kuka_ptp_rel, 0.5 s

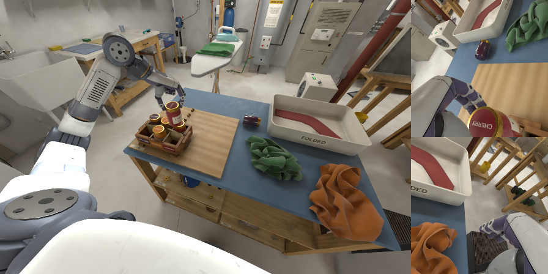R joints 100 83 -79 126 -112 92 -113, 460 -397 242, 0 0 -100, 88 -47 0, 96, tips 15 -12 123, 21 106 124, 4 106 125, -13 107 122, -28 104 102. L joints 47 58 -14 112 86 -95 -7, 491 307 238, 1 1 -100, -72 70 0, 45, tips 15 -15 124, 24 -76 126, 6 -75 125, -10 -43 56, -22 -42 51. Torso joints 632. Camera 124 29 543, 63 24 -74, 36 -93 0

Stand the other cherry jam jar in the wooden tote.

R: PTP_REL {A1 0.00, A2 0.09, A3 0.00, A4 0.05, A5 0.01, A6 -0.04, A7 -0.02}
L: PTP_REL {A1 -16.77, A2 5.04, A3 7.37, A4 4.98, A5 0.23, A6 8.47, A7 -2.88}
L: GRIP(30.2)
